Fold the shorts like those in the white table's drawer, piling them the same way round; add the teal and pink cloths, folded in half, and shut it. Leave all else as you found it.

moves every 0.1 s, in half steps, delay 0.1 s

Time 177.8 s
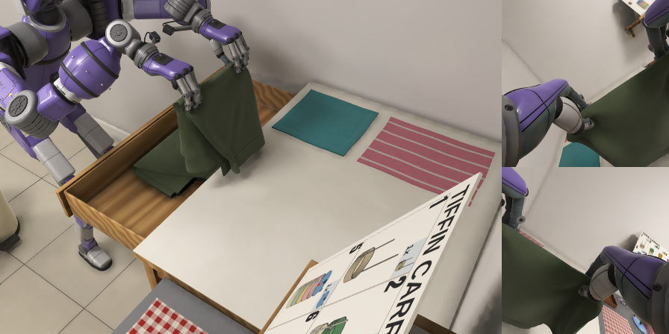C543 R460664482537589475574455450003t514537624i517556626m504555625r487550622e362668478 L485664520537590475426544550003t518464624i524446626m505446625r487451622e447663612

R499506547 L501506546
R494512543500502500500e511500509 L496512542
R490516541e506502505 L494516541
R490522534 L494522533501502502500
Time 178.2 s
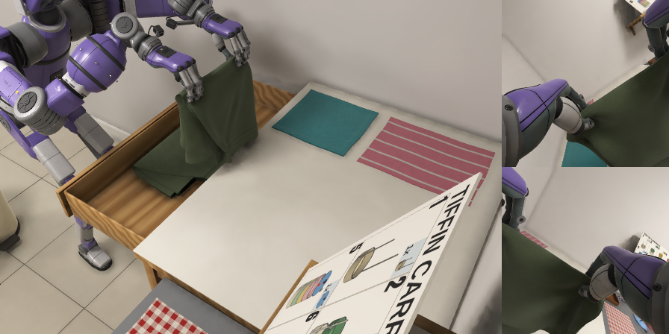C543 R459665491537590475574456449003t514537624i517556626m504555625r487550622e366667481 L485665528536590475426544551003t518464624i524446626m505446625r487451622e447664622

R491524526 L493524525
R493528515501502502500 L493528515
R495530506 L495530506500500500500
R497536502 L495536503
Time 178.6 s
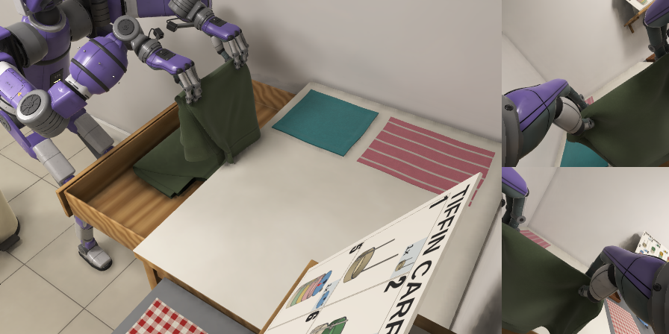C543 R458671497536590475573456448003t514537624i517556626m504555625r487550622e366670482 L484671534536590475426544552003t518464624i524446626m505446625r487451622e446667628

R496540501 L495540503
R496546501 L497546502
R497552502 L497552502e496518515
R498556501 L498556501
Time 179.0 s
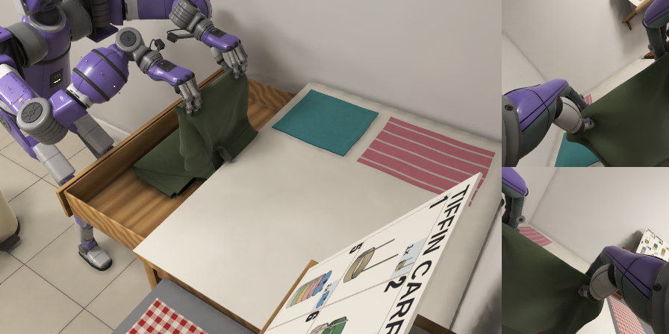C543 R457679497536590475573456448003t514537624i517556626m504555626r487550622e365675481 L483680534536590475426544552003t518464624i524446626m505446625r487451622e446672631

R498554501e487526495 L498552501
R498536501 L500536500
hold
hold
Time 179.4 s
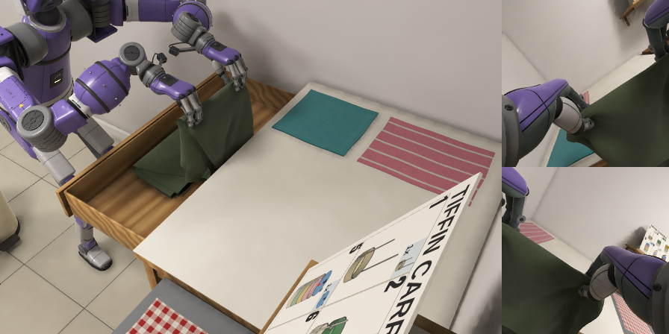C543 R457689498536590475573456448003t514537624i517556626m504555625r487550622e363681480 L483689534536590475426544552003t518464624i524446626m505446625r487451622e445675633

hold
hold
hold
hold
